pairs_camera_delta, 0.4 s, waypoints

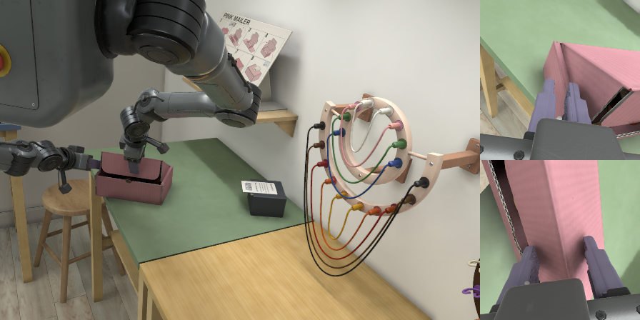R -326 8 1299, -18 55 82, 14 -81 57, 53. L -471 14 1332, 34 12 93, 93 10 -35, 14. Base. Camera 722, 13 -90 -42

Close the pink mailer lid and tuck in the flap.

R: position x=-4 y=+18 z=+2 rotation rx=-3.1 ry=+0.5 rz=-0.9 grip=-1 | L: position x=+0 y=+5 z=+0 rotation rx=-0.3 ry=-0.3 rz=+0.6 grip=-1 | base forward=+0 left=+0 turn_left=+0.0
